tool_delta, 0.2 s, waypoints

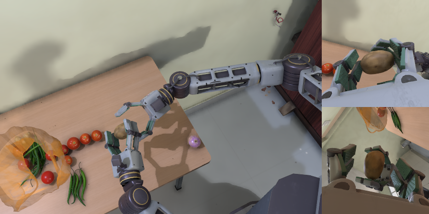R -102 1049 487, -75 4 -67, 59 51 -63, 90. L -122 1028 462, -22 5 97, 74 -64 20, 74. Camera 1206, 0 88 47, 100 0 0

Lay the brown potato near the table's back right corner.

R500500518500501500500 L500501500500500500491
